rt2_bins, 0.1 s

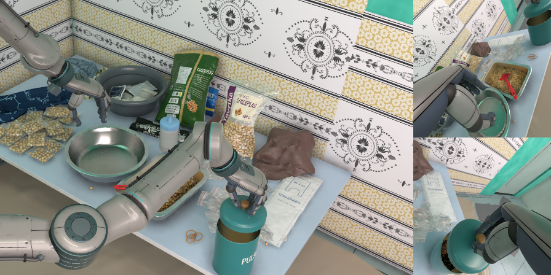R 760 -141 216, 0 1 -100, 95 -30 0, 12, tips 15 32 122, 22 60 122, 3 59 123, -12 54 119, -27 57 107. L 498 216 266, 0 0 -100, -100 0 0, 48, tips 15 -16 122, 21 -79 123, 4 -79 123, -13 -79 119, -27 -81 107. Camera 224 -919 1095, 38 70 -60, 91 -41 9

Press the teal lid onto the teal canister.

0 128 128 128 128 128 128 254 128 128 128 128 128 128 128 128 128 128 128 128 128 128 128 128 128 128 128 128 128 122 128 128 128 128 128 128 128 128 128 128 128 128 128 128 128
